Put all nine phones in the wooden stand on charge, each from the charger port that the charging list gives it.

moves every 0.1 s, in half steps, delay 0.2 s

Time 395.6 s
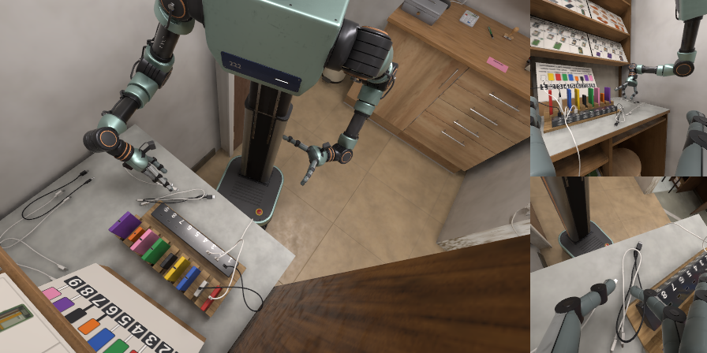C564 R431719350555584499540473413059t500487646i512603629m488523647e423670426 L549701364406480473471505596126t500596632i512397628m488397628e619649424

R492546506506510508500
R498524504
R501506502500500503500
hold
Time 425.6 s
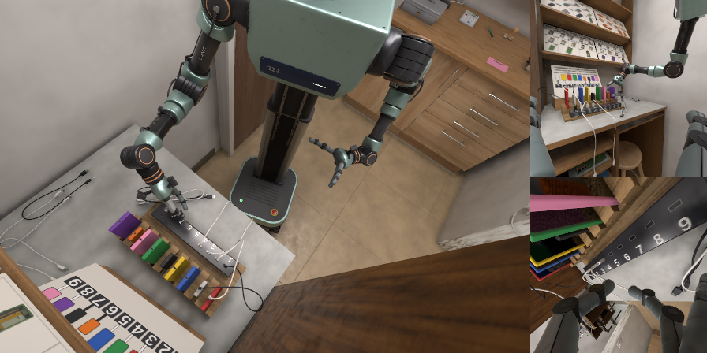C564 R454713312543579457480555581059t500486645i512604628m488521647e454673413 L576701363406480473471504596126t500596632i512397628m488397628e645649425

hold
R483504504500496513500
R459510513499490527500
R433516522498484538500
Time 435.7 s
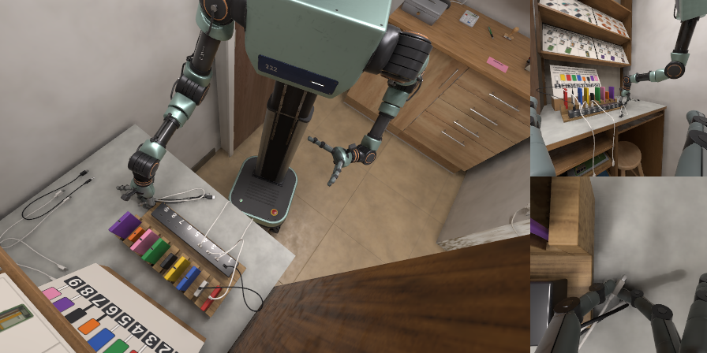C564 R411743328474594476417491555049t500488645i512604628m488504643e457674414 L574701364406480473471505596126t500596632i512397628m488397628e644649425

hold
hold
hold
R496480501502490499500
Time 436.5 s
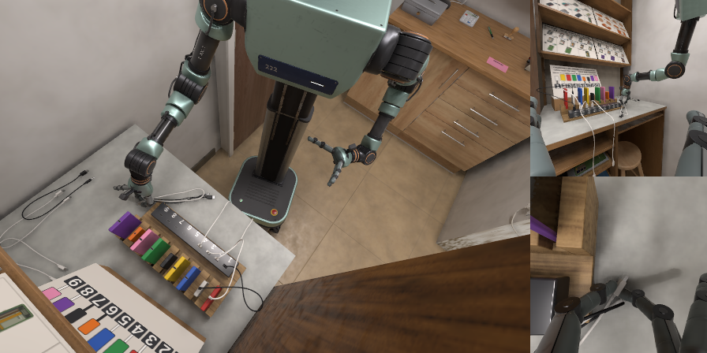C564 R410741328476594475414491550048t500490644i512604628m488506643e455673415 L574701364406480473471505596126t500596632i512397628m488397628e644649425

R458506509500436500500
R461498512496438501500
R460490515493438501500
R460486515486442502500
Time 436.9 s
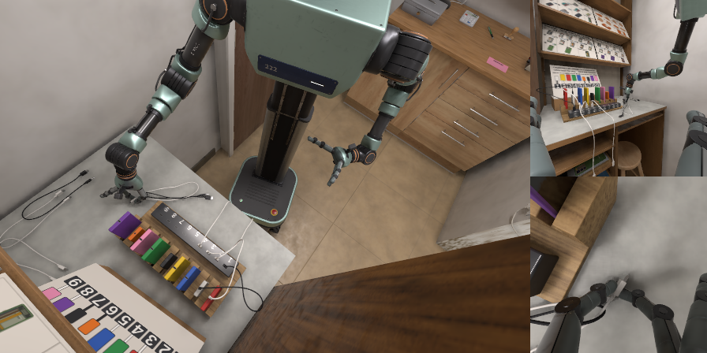C564 R402740330490595471401492506048t500490644i512604628m488506643e445668415 L574701365406480473471505596126t500596632i512397628m488397628e644649425

R457490515483448501500
R469508510487466503500
R484520506491482502500
R494516502496492501500
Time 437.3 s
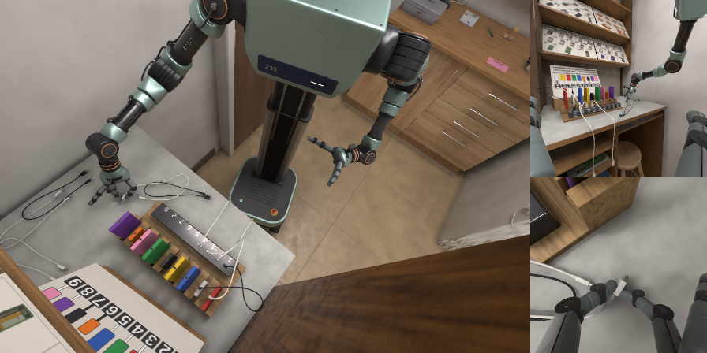C564 R393738333504592461407489464047t500490644i512604628m488506643e436663417 L574701365406480473471505596126t500596632i512397628m488397628e644649425

hold
hold
hold
hold
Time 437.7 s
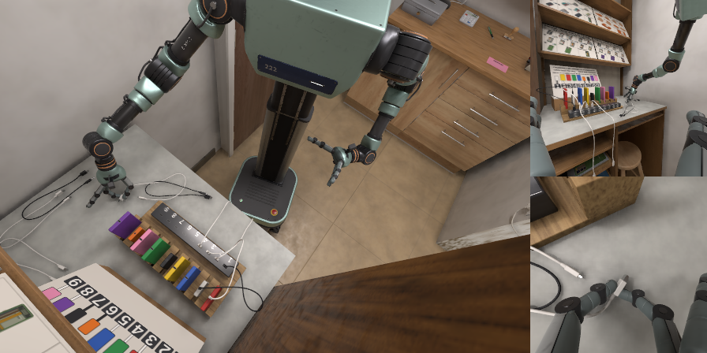C564 R391741333507590458411487457047t500490644i512604628m488506643e436662415 L574701364406480473471505596126t500596632i512397628m488397628e644649425

hold
R503506503488500502500
R504512505474502503500
R504510507464504507500
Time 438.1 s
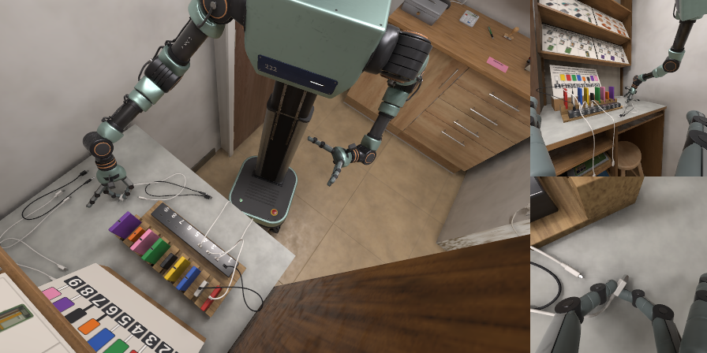C564 R391741333507590457411486457047t500490644i512604628m488506643e436662415 L574701365406480473471505596126t500596632i512397628m488397628e644649425

R502502509457504507500
R502502509455504506500
R501502507458504506500
R502504506461504506500
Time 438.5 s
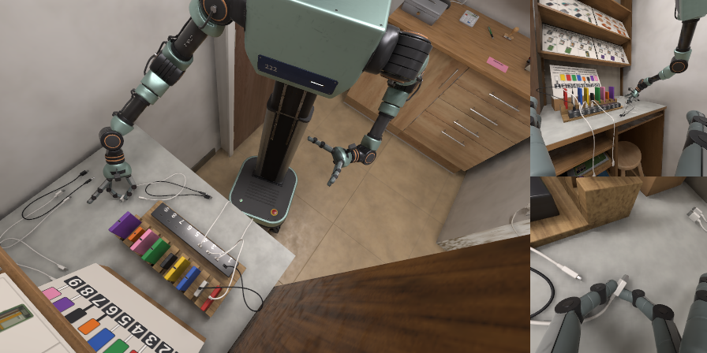C564 R391743334502575434411471465047t500490644i512604628m488506643e437663425 L574701365406480473471505596126t500596632i512397628m488397628e644649425

R504504505461504506500
R503504503464504507500
R500506503470504504500
R501504502477504504500
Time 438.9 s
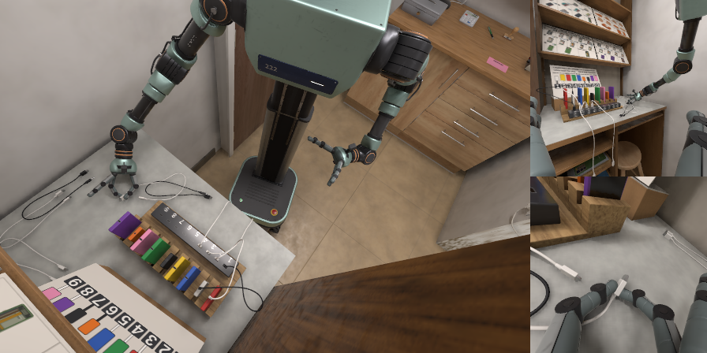C564 R391743335496553415411459478047t500490644i512604628m488506643e440665428 L574701365406480473471505596126t500596632i512397628m488397628e644649425

hold
hold
hold
hold
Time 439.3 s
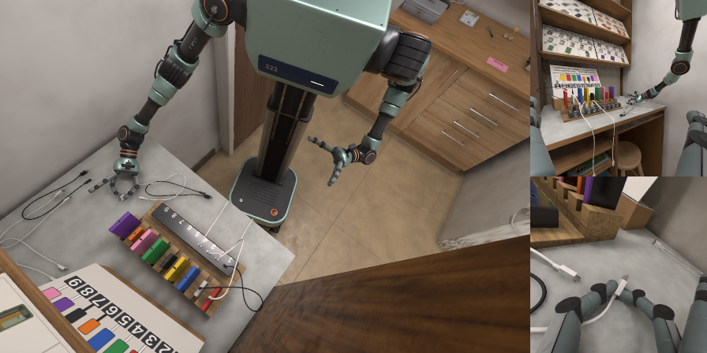C564 R391743335493541409412454486047t500491644i512604628m488506643e443667425 L574701365406480473471505596126t500596632i512397628m488397628e644649425

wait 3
R502504499
R502506499
R502508499
hold
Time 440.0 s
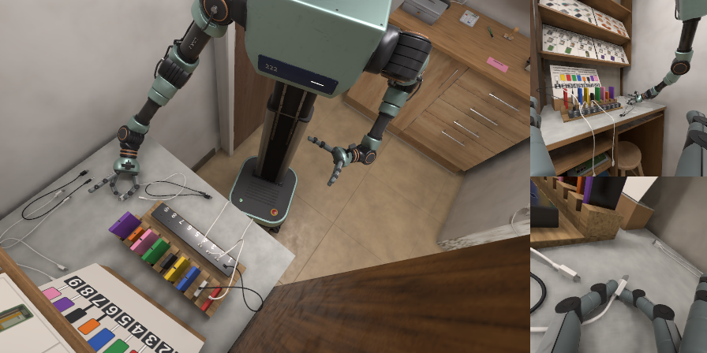C564 R391743335493541409412454486047t500491644i512604628m488506643e443667425 L574701365406480473471505596126t500596632i512397628m488397628e644649425

hold
hold
R500508500
R500512500
hold
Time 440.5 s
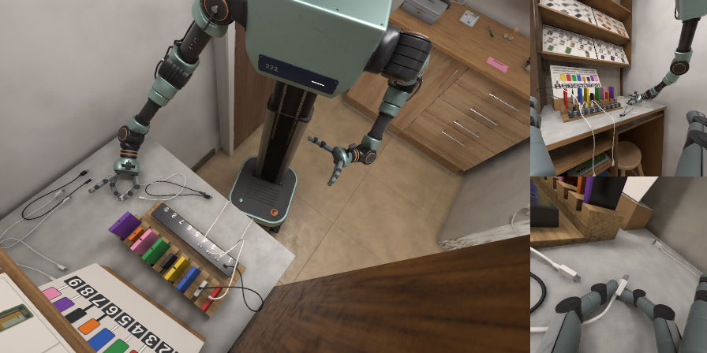C564 R391743335493541409412454486047t500491643i512604628m488507643e443667424 L575701365406480473471505596126t500596632i512397628m488397628e644649425

Rt500497502
Rt500497501
hold
Rt500502497m500488493
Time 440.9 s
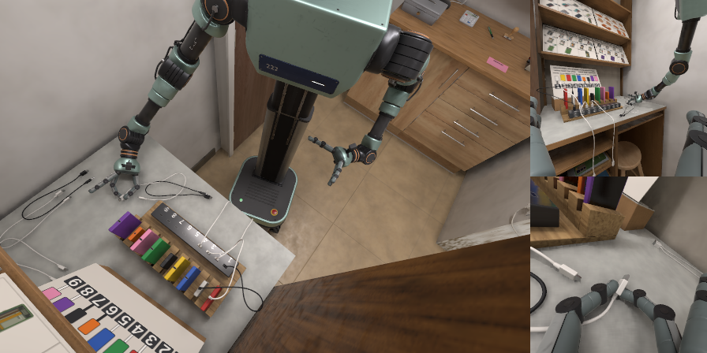C564 R392743335493541409412454486047t500491644i512604628m488507643e443667423 L575701365406480473471505596126t500596632i512397628m488397628e644649425

Rt500505496
Rt500507495
hold
hold
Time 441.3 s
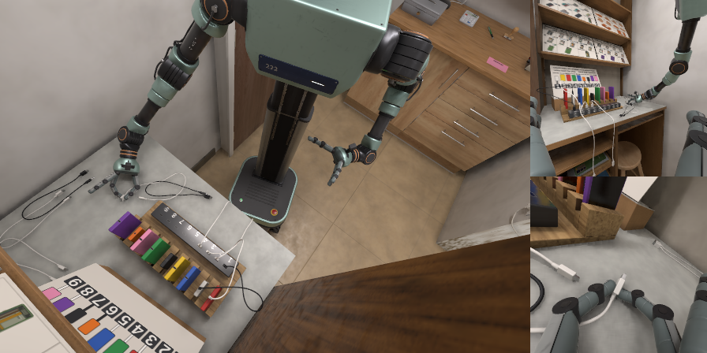C564 R391743335493541409412454486049t500488643i512604628m488505642e442667423 L575701365406480473471505596126t500596632i512397628m488397628e644649425

Rt500499503m500510504
Rt500500503m500516505
Rt500501502m500518505
Rt500501500
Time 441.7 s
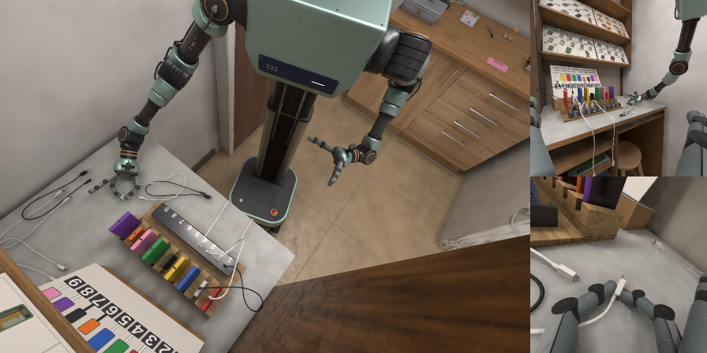C564 R391744335493541409412455486049t500489643i512604628m488506642e442667423 L575701365406480473471505596126t500596632i512397628m488397628e644649425

Rt500500498m500498499
Rt500498497m500491498
Rt500495498m500490498
Rt500492500
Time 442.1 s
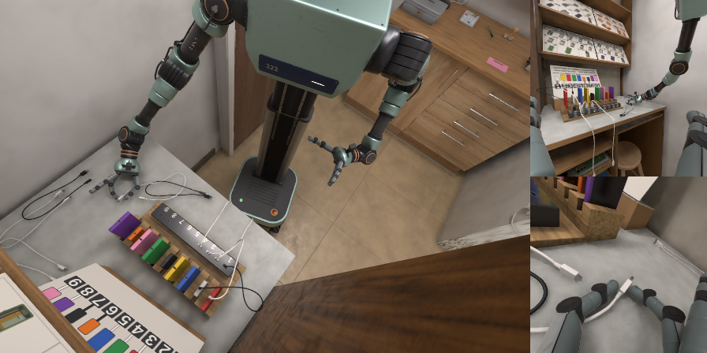C564 R392744335493541409412455486054t500492643i512604628m488522647e443667423 L575701365406480473471505596126t500596632i512397628m488397628e644649425

Rt500489504m500493498
Rt500487507m500492497
Rt500489508m500492496
Rt500491508
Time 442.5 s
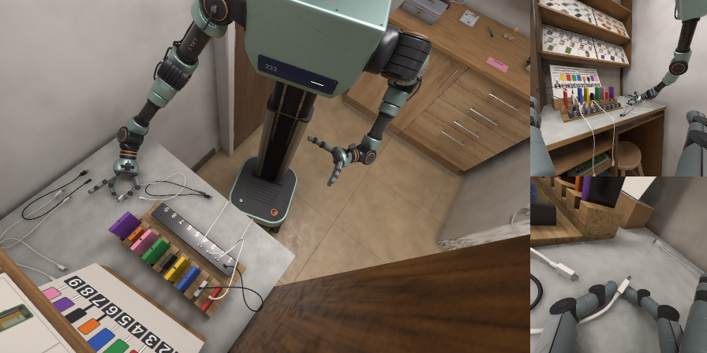C564 R391744335493541409412455486052t500489641i512604628m488513645e442667423 L574701365406480473471505596126t500596632i512397628m488397628e644649425

Rm500498499
Rt500492505m500502500
Rt500493502m500504502
Rt500493498m500506502
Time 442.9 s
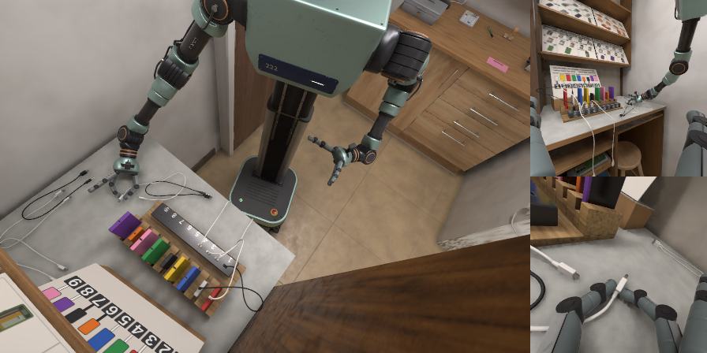C564 R391743336493541409412455486050t500489646i512604628m488508643e442667423 L575701365406480473471505596126t500596632i512397628m488397628e644649425

Rt500488499m500507503
Rt500488499m500505502
Rt500489498m500499500
Rt500490500m500496499
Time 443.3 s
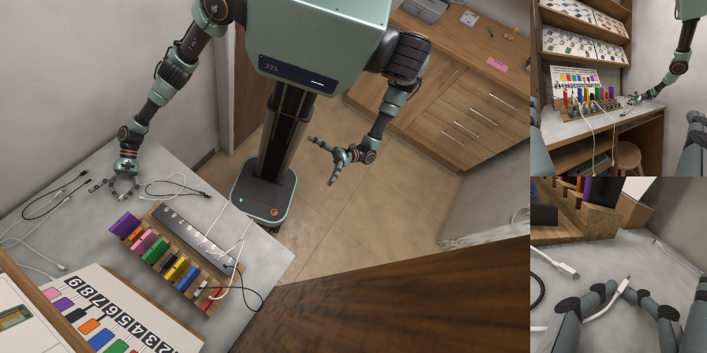C564 R391744335493541409412455486052t500489643i512604628m488514645e442667423 L574701365406480473471505596126t500596632i512397628m488397628e644649425

Rt500492503
Rt500494507m500497499
Rt500494506
hold
